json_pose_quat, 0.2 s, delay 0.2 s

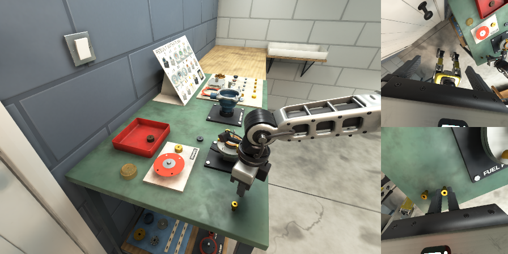R 329 -294 34, 0 0 -100, 49 -87 0, 15. L 380 136 457, 0 0 -100, 0 -100 0, 110. Base. Head -25 36. Camera 119 -37 460, 73 -34 -59, -42 -91 0
{"right": {"position": [0.329, -0.294, 0.034], "rotation": [0.001, -0.967, -0.256, 0.001], "gripper": 0.015}, "left": {"position": [0.380, 0.136, 0.457], "rotation": [0.000, 1.000, 0.001, 0.001], "gripper": 0.110}, "base": [0.000, 0.000, 0.000], "head": [-0.437, 0.628]}

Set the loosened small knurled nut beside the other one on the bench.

{"right": {"position": [0.329, -0.294, 0.033], "rotation": [0.001, -0.968, -0.251, 0.001], "gripper": 0.026}}
